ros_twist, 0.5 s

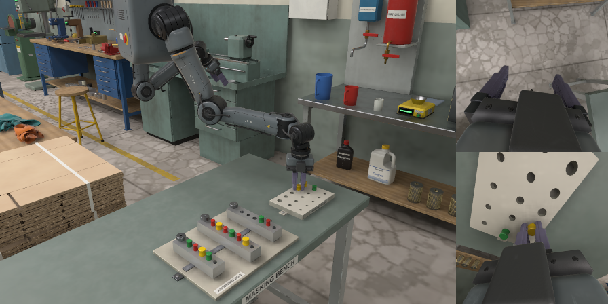R 366 -601 852, 0 0 -100, -86 52 0, 17. L 430 202 1084, 57 0 -82, 0 -100 0, 94. Base. Camera -405 -1616 1526, 40 83 -39, 90 -44 -2

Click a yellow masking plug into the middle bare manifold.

right_twist: {linear: {x: -0.026, y: -0.013, z: 0.064}, angular: {x: 0.00, y: 0.00, z: 0.09}}
right_gripper: {position: 0.000}
left_twist: {linear: {x: 0.000, y: 0.000, z: 0.000}, angular: {x: 0.00, y: 0.00, z: 0.00}}
left_gripper: {position: 0.094}
cmd_vel: {linear: {x: 0.000, y: 0.000}, angular: {z: 0.000}}
